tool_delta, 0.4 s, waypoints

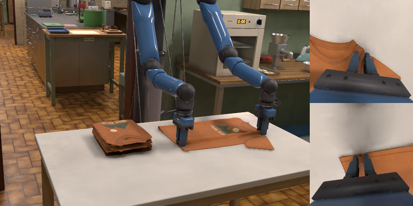R 151 628 1442, 0 100 0, -42 0 91, 20. L 549 628 1626, 0 100 0, 42 0 -91, 19. Base. Camera 642, 2 30 95, 100 -6 0

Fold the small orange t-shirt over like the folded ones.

R500500502500500500493 L500501501500500500494
